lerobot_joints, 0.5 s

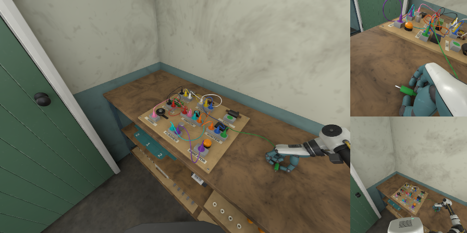R joints 10 65 83 106 -88 -49, 368 -458 -16, -29 24 -93, 64 77 0, 12, tips 17 28 106, 17 66 107, 6 43 75, -10 40 66, -21 39 60. Torso joints 309. Base. Head -2 40. Camera 106 -8 551, 73 -2 -69, -3 -100 0
{"j1.pos": 10.2, "j2.pos": 64.7, "j3.pos": 82.6, "j4.pos": 105.5, "j5.pos": -88.0, "j6.pos": -48.8, "grip.pos": 12, "thumb_x.pos": 17.4, "thumb_y.pos": 27.6, "thumb_z.pos": 105.7, "index_x.pos": 17.5, "index_y.pos": 65.8, "index_z.pos": 107.1, "middle_x.pos": 6.3, "middle_y.pos": 43.3, "middle_z.pos": 74.7, "ring_x.pos": -9.8, "ring_y.pos": 40.3, "ring_z.pos": 66.2, "little_x.pos": -21.5, "little_y.pos": 39.2, "little_z.pos": 59.6, "t1.pos": 308.7, "forward.pos": 0.0, "left.pos": 0.0, "turn_left.pos": 0.0, "pan.pos": -1.7, "tilt.pos": 39.7}

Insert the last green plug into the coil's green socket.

{"j1.pos": 10.3, "j2.pos": 64.3, "j3.pos": 82.4, "j4.pos": 105.2, "j5.pos": -88.1, "j6.pos": -48.9, "grip.pos": 4, "thumb_x.pos": 17.6, "thumb_y.pos": 32.3, "thumb_z.pos": 106.9, "index_x.pos": 18.6, "index_y.pos": 59.6, "index_z.pos": 107.7, "middle_x.pos": 6.2, "middle_y.pos": 43.3, "middle_z.pos": 74.8, "ring_x.pos": -9.8, "ring_y.pos": 40.3, "ring_z.pos": 66.2, "little_x.pos": -21.3, "little_y.pos": 39.2, "little_z.pos": 59.7, "t1.pos": 308.5, "forward.pos": 0.1, "left.pos": 0.0, "turn_left.pos": 0.0, "pan.pos": -1.7, "tilt.pos": 39.7}
